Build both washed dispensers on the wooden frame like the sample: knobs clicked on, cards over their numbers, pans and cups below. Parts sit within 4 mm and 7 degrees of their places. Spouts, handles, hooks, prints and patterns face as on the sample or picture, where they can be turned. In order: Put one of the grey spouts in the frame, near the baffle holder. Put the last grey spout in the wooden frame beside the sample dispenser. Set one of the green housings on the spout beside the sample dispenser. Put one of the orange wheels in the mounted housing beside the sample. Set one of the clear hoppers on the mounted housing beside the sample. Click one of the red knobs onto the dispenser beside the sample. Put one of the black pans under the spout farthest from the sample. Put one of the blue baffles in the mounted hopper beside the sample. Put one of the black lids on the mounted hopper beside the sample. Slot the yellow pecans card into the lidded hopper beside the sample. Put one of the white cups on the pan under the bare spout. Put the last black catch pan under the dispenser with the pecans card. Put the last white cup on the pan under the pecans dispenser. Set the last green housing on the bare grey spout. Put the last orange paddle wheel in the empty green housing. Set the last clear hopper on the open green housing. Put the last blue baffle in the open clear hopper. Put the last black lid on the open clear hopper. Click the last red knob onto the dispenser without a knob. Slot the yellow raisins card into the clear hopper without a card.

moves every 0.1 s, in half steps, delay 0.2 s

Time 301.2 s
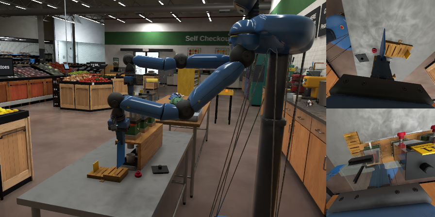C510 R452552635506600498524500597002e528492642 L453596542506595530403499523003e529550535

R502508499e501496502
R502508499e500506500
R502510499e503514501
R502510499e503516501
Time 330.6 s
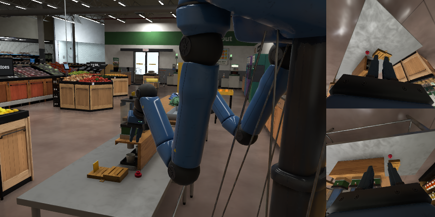C510 R535579576460590518477509403040e595571512 L473578501476590536404483479016e521577430

B489541464
B489538467
B490535470
B491532472
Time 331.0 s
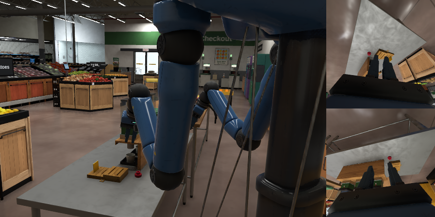C510 R539579564462590523465509407040e590571491 L468578498481590539402483492016e505577420

B492528475
B493524479
B494520483
B495516486
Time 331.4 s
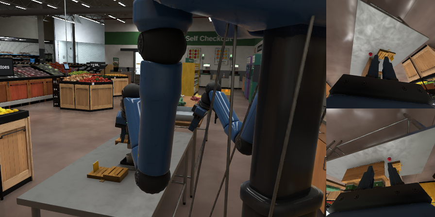C510 R541579556464590526458509410040e586571480 L465578496484590540401483499016e496577415

B496512489
B497508493
hold
B500502499
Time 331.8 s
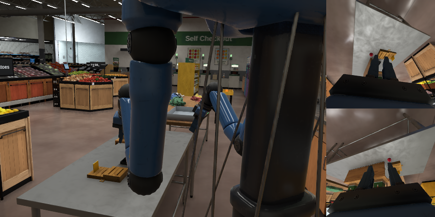C510 R542579553465590527455509411040e584571475 L464579495485590541402483503016e492577414

B500503498
B500507496
B500510495
B501513493
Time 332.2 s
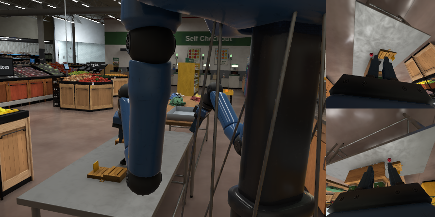C510 R542579553465590527454509412040e584571474 L464578495486590541402483503016e491577413

B501516492
B501519490
B500522488
B501524486
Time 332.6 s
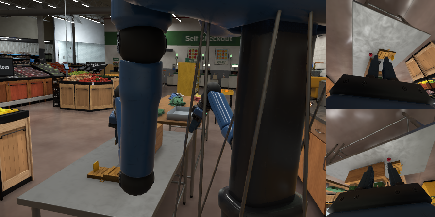C510 R539579550466590528452509413040e579571471 L459578495487590541402483506016e484577413

B501527485
B501529484
B501532482
B502535481
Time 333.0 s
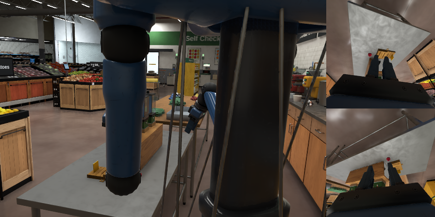C510 R535579547467590530448509415040e571571466 L453578495489590542402483510016e474577412

B502538479
B502540478
B502543477
B502545476
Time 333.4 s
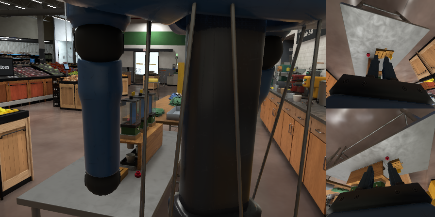C510 R529579543469590531443509418040e562571461 L444578496491590542403483516016e463577411

B502547474
B503549473
B503551472
B503553471
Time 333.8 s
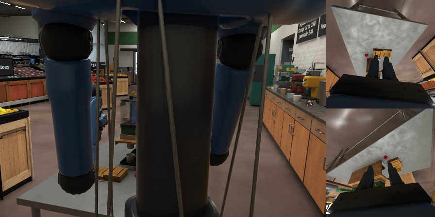C510 R520579537472590534436509423040e544571452 L431578498495590543405483524016e440577412

B503555469
B503557468
B503558468
B503560467
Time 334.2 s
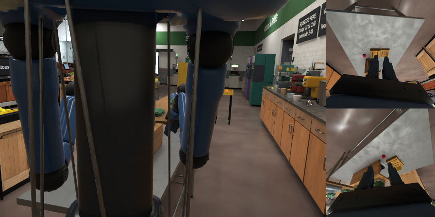C510 R511579533475590536430509429040e530571447 L419578501498590543407483532016e424577414

B504561466
B504563466
B504564465
B504565464
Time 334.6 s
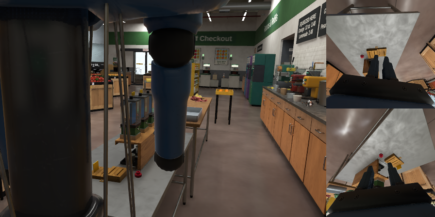C510 R499579529479590539424509436040e510571441 L404578506503590543411483541016e401577419

B504565464
B504566464
B504567463
B504568462
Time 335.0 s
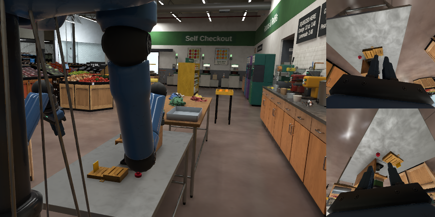C510 R485579525483590541417509445040e487571437 L389578513507590543416483551016e376577427

B504568462
B504568463
B504568463
B504568462
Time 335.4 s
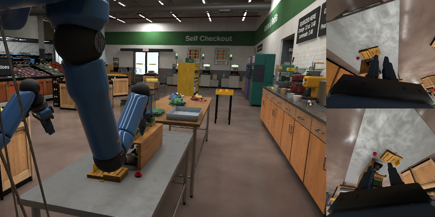C510 R469579523488590543411509456040e456571436 L372578524513590541423483561016e345577442

B504568462
B504568463
B504568463
B504568463
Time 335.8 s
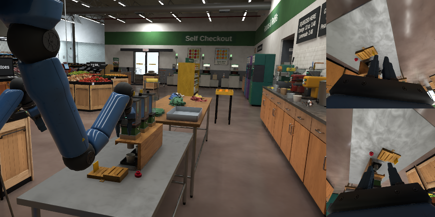C510 R455579523493590544406509467040e432571437 L359578535517590540430483570016e322577457

B504567463
B504565464
B504564464
B504564465
